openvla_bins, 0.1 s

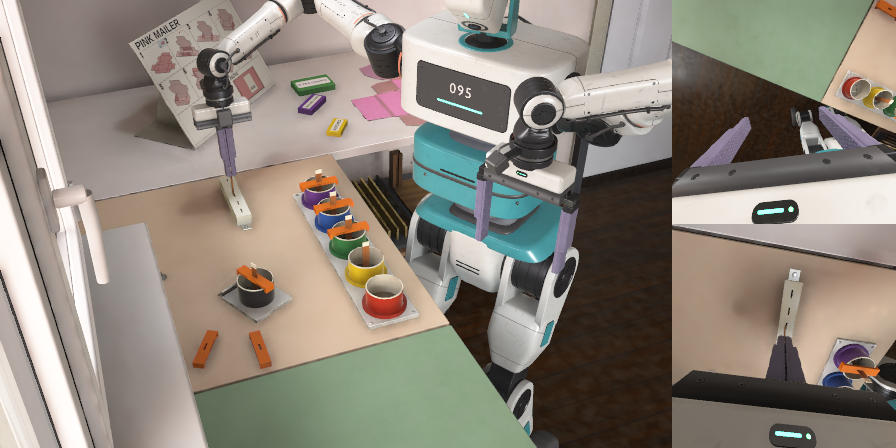R -251 -128 1889, 9 90 43, 94 -22 26, 1. L 297 38 1287, 3 82 58, -76 -35 54, 128. Base. Camera 1079, -3 -82 -58

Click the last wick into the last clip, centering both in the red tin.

121 135 116 128 127 127 0 128 128 128 128 128 128 255 128 128 128
